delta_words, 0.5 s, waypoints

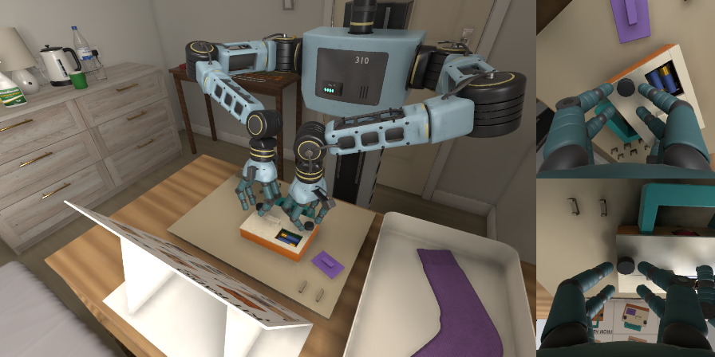R -51 490 546, -14 96 -25, 87 0 -50, 31, tips 19 -23 131, 19 24 131, -19 23 131, -19 -23 131. L 74 493 498, -1 100 3, -90 0 -44, 31, tips 19 24 131, 19 -24 131, -19 -23 131, -19 23 131. Base. Camera 563, -3 59 81, 100 4 0

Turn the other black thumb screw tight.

R right 17 up 7 away 2 tipnear 3 ccw 66 close 1t500500500i500500500m500500500r500500500 L left 10 up 4 near 21 ccw 78t500500500i500500500m500500500r500500500 B500500500
